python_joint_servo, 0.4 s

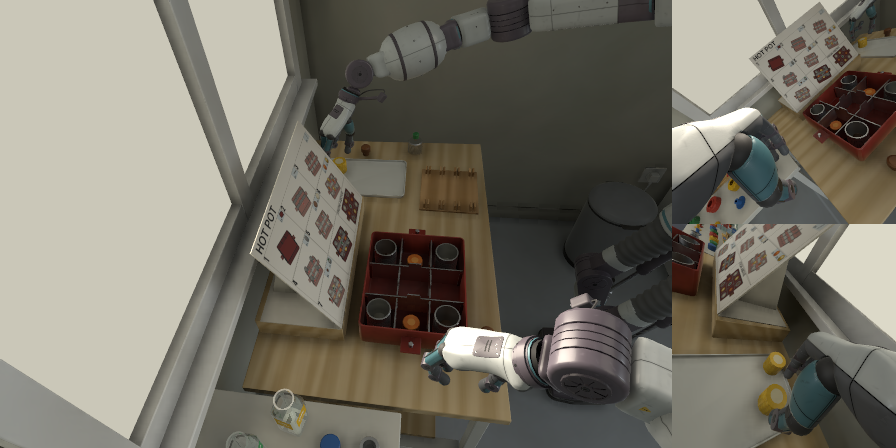R joints 87 34 -81 55 104 -44 -44, 908 -220 72, 3 3 -100, 63 78 4, 37, tips 22 18 153, 21 98 155, 9 54 93. L joints -2 66 23 117 69 -63 2, 549 514 214, 0 0 -100, -97 25 0, 44, tips 21 -26 153, 30 -90 155, 6 -90 154. Torso joints 507. Base. Camera 654 819 928, 18 -64 -74, -98 -18 -9
right.servo_j([1.517, 0.593, -1.419, 0.956, 1.819, -0.770, -0.774])
right.gripper.move(0.037)
right.move_thumb(0.022, 0.018, 0.153)
right.move_index(0.021, 0.098, 0.155)
right.move_middle(0.009, 0.054, 0.093)
left.servo_j([-0.035, 1.153, 0.396, 2.046, 1.196, -1.093, 0.038])
left.gripper.move(0.044)
left.move_thumb(0.021, -0.026, 0.153)
left.move_index(0.030, -0.090, 0.155)
left.move_middle(0.006, -0.090, 0.154)
torso.move(0.507)
base.move(0.000, 0.000, 0.000)

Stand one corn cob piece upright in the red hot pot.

right.servo_j([1.501, 0.580, -1.408, 0.934, 1.823, -0.769, -0.804])
right.gripper.move(0.036)
right.move_thumb(0.021, 0.019, 0.153)
right.move_index(0.021, 0.095, 0.154)
left.move_index(0.030, -0.090, 0.154)
